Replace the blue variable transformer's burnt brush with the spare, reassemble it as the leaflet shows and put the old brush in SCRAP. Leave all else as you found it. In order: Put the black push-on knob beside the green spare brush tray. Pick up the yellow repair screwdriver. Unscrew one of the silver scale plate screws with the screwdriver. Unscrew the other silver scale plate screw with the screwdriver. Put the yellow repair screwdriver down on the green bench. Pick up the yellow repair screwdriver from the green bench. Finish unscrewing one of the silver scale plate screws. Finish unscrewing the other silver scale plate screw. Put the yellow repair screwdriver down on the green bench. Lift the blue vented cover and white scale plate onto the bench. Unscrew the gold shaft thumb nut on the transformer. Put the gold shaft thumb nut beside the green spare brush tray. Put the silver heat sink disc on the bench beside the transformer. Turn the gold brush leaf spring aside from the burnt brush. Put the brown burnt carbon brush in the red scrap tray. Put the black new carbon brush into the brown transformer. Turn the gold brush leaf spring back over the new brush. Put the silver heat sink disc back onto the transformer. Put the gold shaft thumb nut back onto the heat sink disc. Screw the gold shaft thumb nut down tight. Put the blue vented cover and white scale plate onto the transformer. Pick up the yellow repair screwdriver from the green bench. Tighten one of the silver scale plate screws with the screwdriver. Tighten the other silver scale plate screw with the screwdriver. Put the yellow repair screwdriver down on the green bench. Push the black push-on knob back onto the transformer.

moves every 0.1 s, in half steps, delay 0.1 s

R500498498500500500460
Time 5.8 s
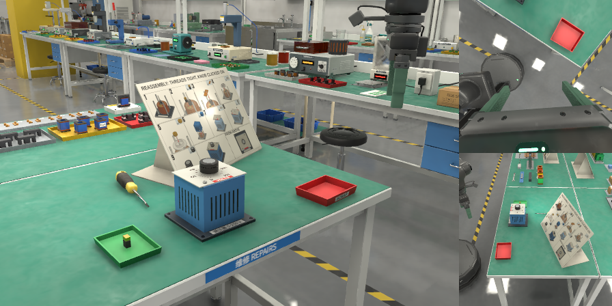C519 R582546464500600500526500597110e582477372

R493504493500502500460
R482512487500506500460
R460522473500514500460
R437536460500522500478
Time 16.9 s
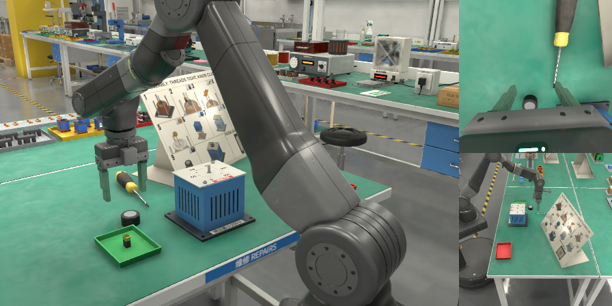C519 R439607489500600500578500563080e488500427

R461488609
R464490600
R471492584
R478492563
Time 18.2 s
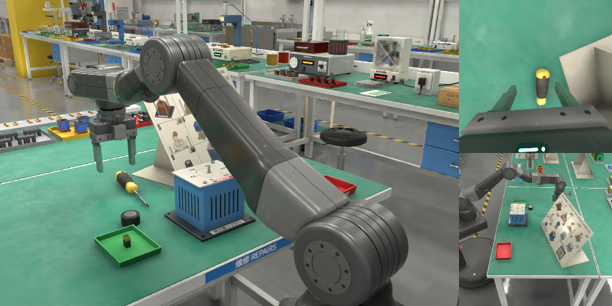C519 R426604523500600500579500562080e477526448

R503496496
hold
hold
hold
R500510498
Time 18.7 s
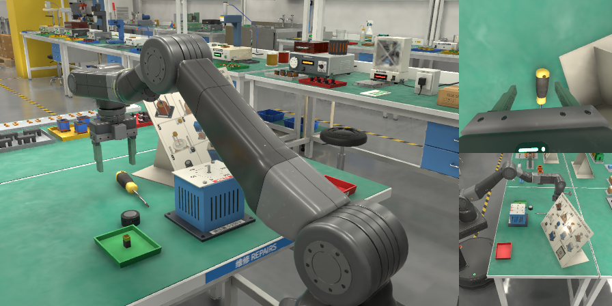C519 R426604523500600500579500562080e477526448

R500522500
R500534500
R500538498
R501538496
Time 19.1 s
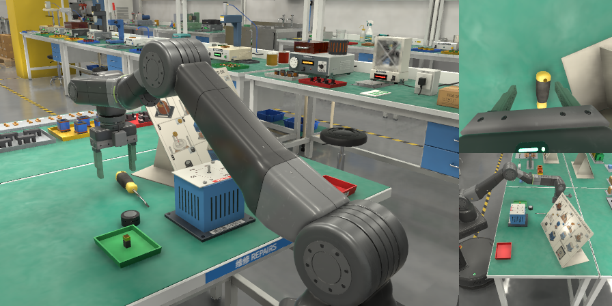C519 R426610523500600500579500562080e477527448

R500532498
R502520498
R502510498
hold
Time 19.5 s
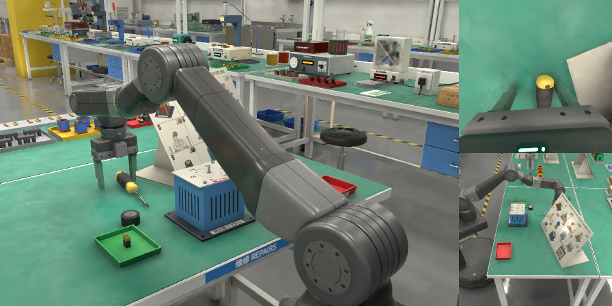C519 R426616523500600500579500562080e476530449

R500500498
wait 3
R502498498500500500460
R502498498500500500460
R500498498500500500460
hold
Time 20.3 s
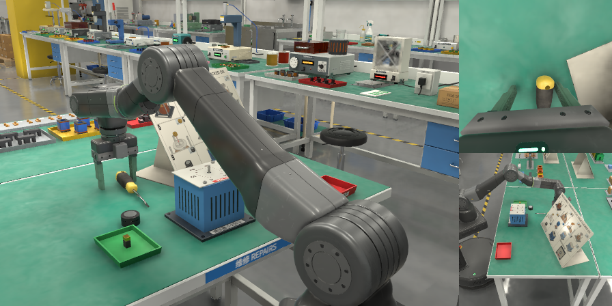C519 R426617523500600500579500562080e475530450

R500498498502500500460
R502498498502500500460
R503498496500500500460
hold
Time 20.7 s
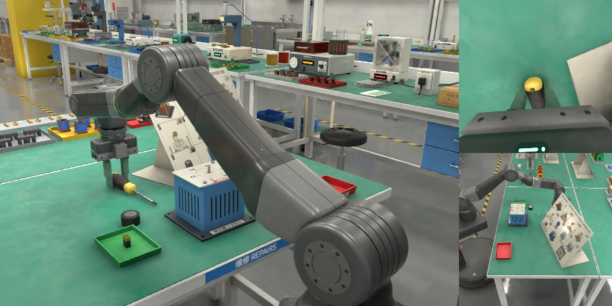C519 R426617523500600501579499562033e475530449

hold
R500496498
R500492498
R502484498
R502470498
R503452496
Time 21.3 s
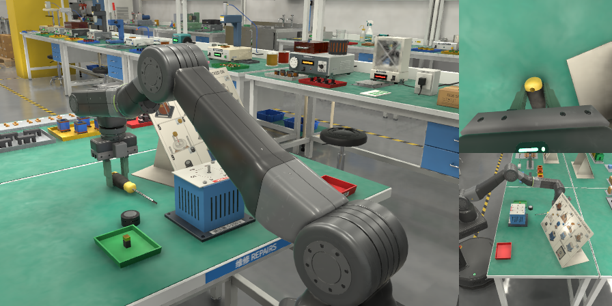C519 R426616523500600500579500562033e476530449

R506432489
R513414480502500502500
R521398471504500503500
R528390464504500503500
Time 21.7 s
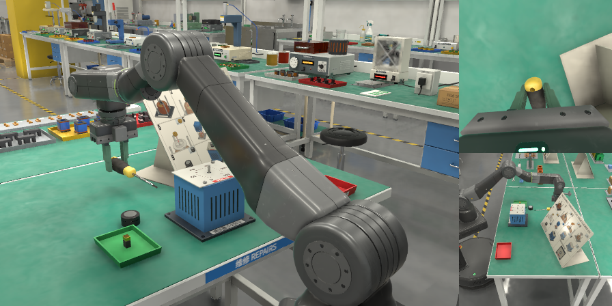C519 R427602521499600501579500562033e479522446

R539402474515500510500
R555428497532498525500
R571444511545496535500
R583446513552496541500
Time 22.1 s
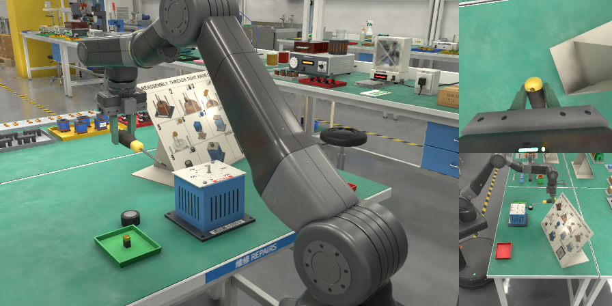C519 R435583517489598514578500562033e492501434

R582452505545498533500
R574470495527500520500
R550488492511500508500
R523496494
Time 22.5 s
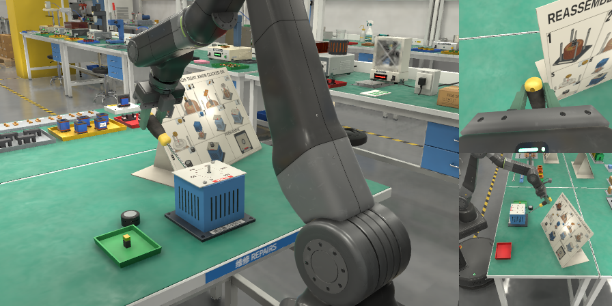C519 R452574519466585541577500564033e511485421

R505498497
hold
hold
hold
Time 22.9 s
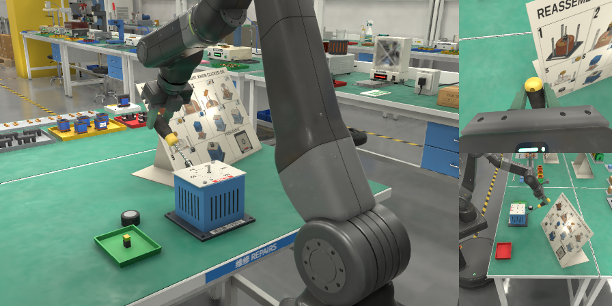C519 R455574518466584542577500564033e513484419

R500498498500500500507
R503498496
R507498491
R513494484
R518486476496500497507
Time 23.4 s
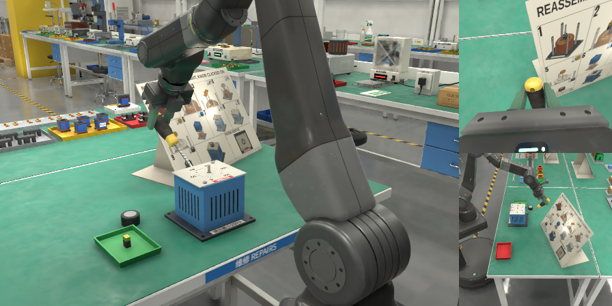C519 R455574517466584542577500564033e513483419

R522476475493500495500
R528466474487500490500
R533458473484500487500
R537456469482500485500
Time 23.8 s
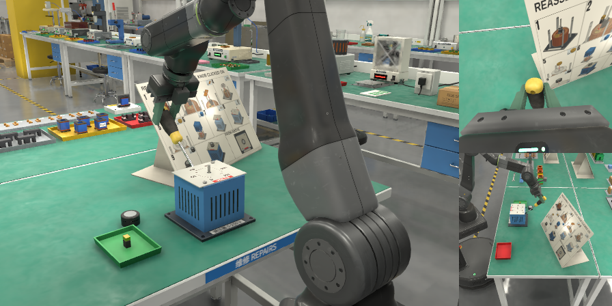C519 R460568513470588536577500564033e517481415

R539458468480500485500
R542460464480500485500
R544464462480500485500
R547468461480500483500
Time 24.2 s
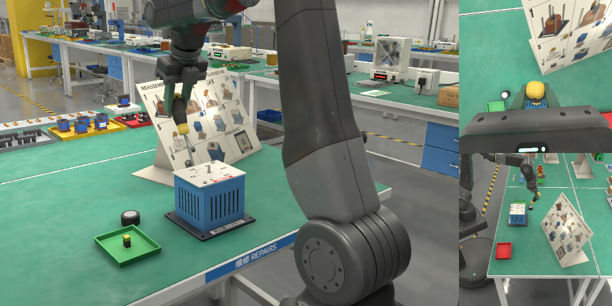C519 R469560506480595524577500564033e520479412

R545472458480500483500
R543476458482500485500
R539482458482500485507
R533486461484500487500
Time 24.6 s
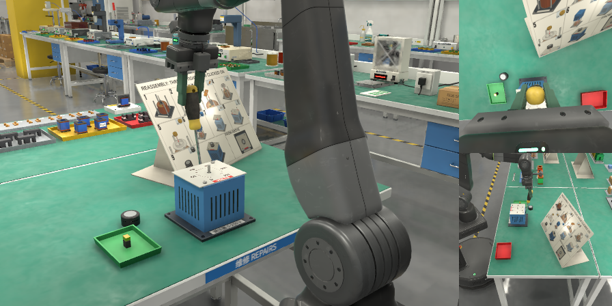C519 R479555498491599511577500564032e523478410

R526490466485500490500
R520494473489500492500
R515496480493500493500
R510496487495500495500
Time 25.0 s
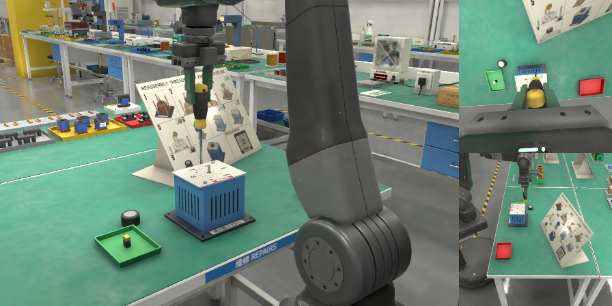C519 R484553492498600502577500564032e524477408

R505498493
hold
R501498496498500498500
R501498496
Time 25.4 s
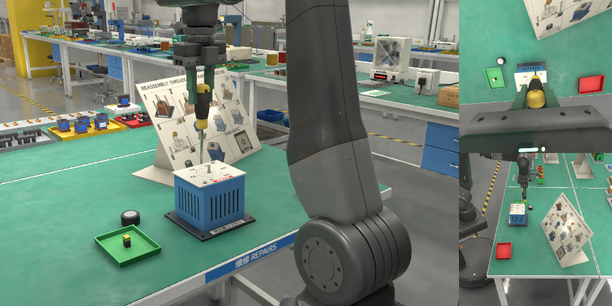C519 R485553491499600501577500564032e524477408

hold
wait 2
R503500496
hold
hold
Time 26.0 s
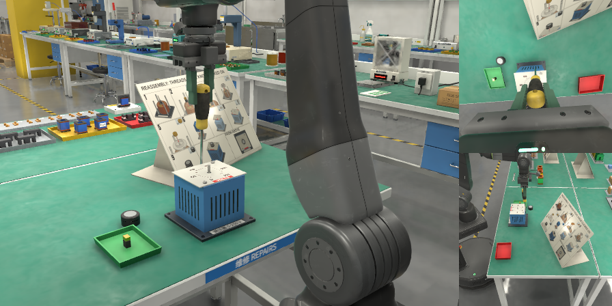C519 R485553491500600500577500564032e524477408

hold
R500496498500500500490
R498490500
R498482502
R496476501
R498470500
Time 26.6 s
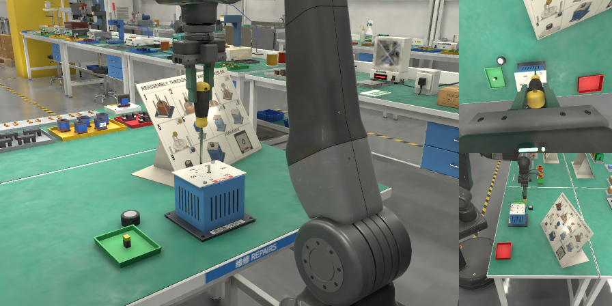C519 R484551491500600500577500564031e524477408

R500466500
R500470498
R500480498
R500490498
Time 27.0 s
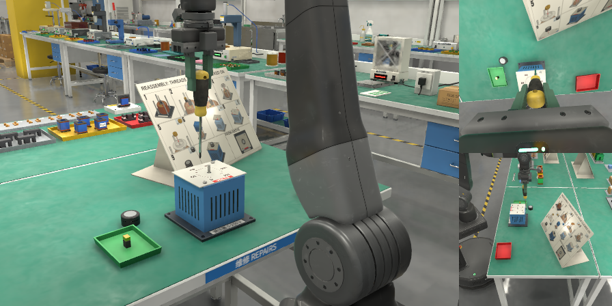C519 R484545491500600500577500564031e524477408

hold
hold
R501488496500510500500
R503478496500526500500
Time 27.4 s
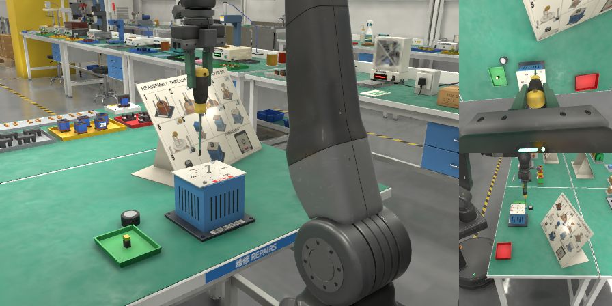C519 R484544491500600500578500563031e524477408

R507482497500560500500
R509494497500592500500
R509498497500606500500
R510498498502610502500
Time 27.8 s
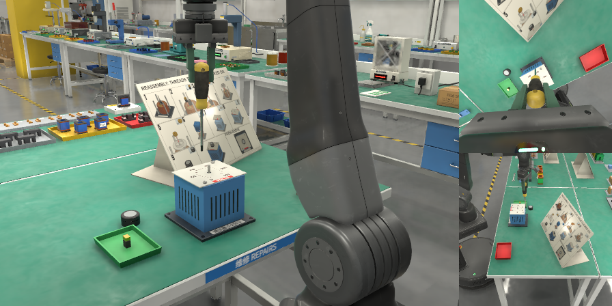C519 R485541491500600500599500516031e524477408

R511498496502610502500
R509498495500610500500
R509498497498610500500
R510498498500610500500
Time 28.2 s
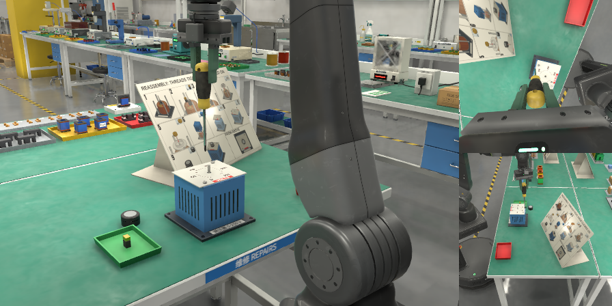C519 R487541491500600500579500439031e526477407

R510498498500610500500
R509498497500610500500
R509498497500610500500
R511498496502610500500
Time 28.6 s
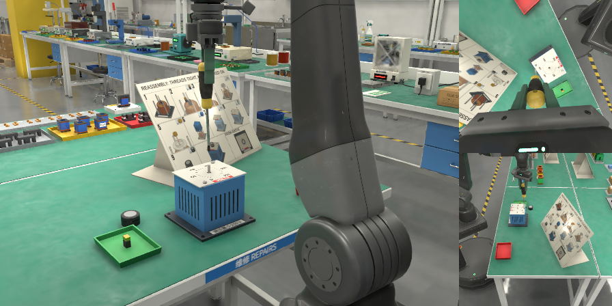C519 R489541491500600500509500400031e526477407

R511500496502606500500
R509504497500594502500
R504510499500560500500
R502514498500526500500
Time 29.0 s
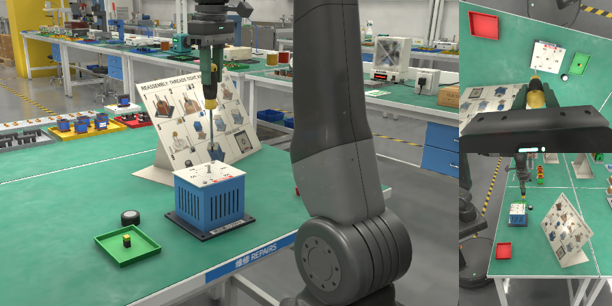C519 R491542491499600500440500420031e527476406

R501512496
R501506496500502500500
hold
hold
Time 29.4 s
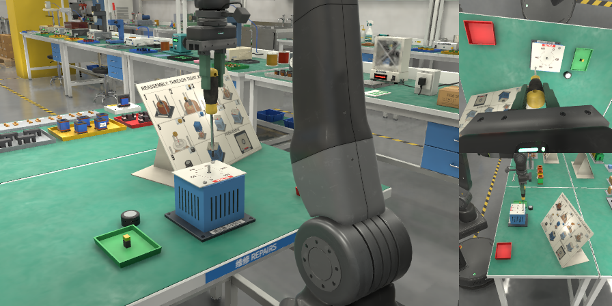C519 R491545491500600500435500424031e527476406

R500498498
hold
R500500498
R500504498
R500508498
R500512498
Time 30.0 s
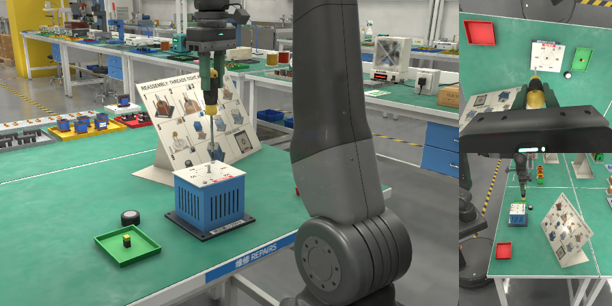C519 R491546491500600500435500424031e527476406

R500512498500498500500
R500508498500482500500
R500504498500458500500
R500500498502424500500
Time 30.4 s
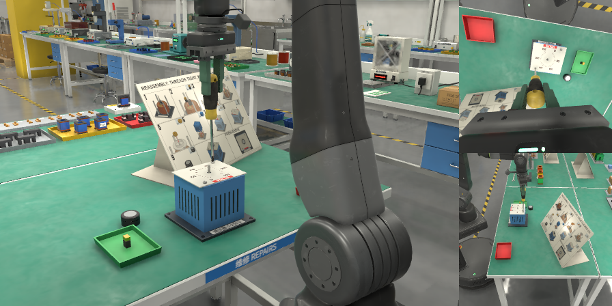C519 R491548491500600499443499418031e527477407

R498500498502396500500
R498500498502384500500
R500500498502382500500
R500500498502382500500
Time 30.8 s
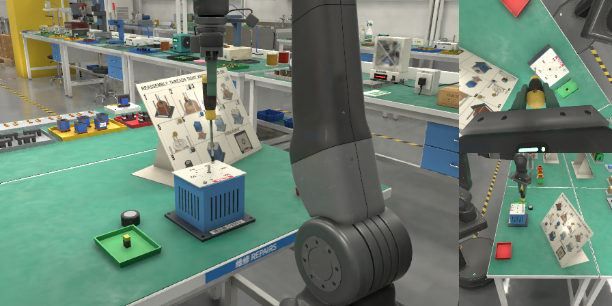C519 R491548491500600500516500401031e527477407

R500500498502382500500
R500500498502380500500
R500498498502380500500
R500498498500380500500
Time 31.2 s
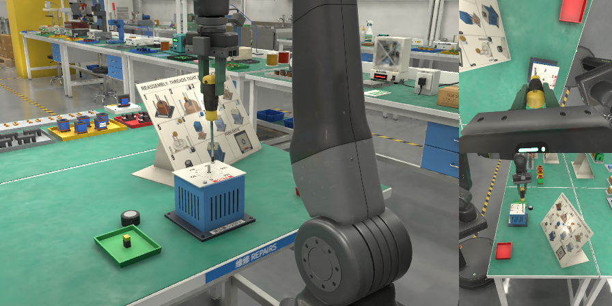C519 R491548490500600500587500450031e527476406

R500498498500380500500
R500498498500382502500
R500498498500382502500
R500498498500380500500
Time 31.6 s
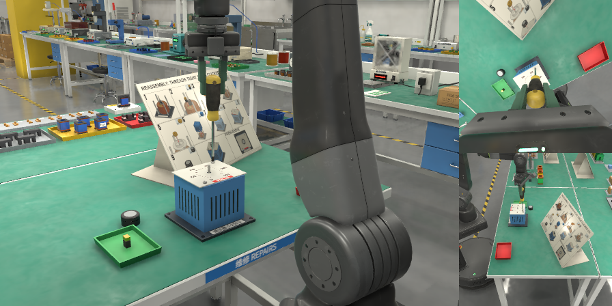C519 R491548491500600500593500536031e527476406

R500498498502380500500
R500500498500382500500
R500500498500382500500
R500500498500380500500
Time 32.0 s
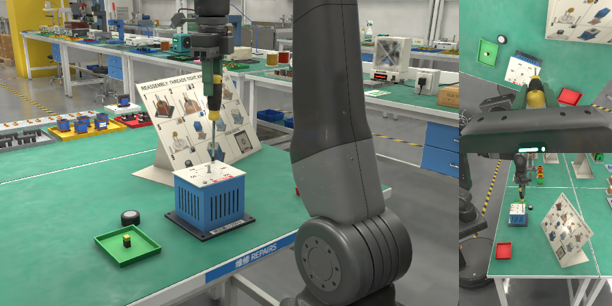C519 R491548491500600500531500595031e527476406

R502500498500380500500
R500500498500382500500
R500500498500382500500
R500500498500380500500
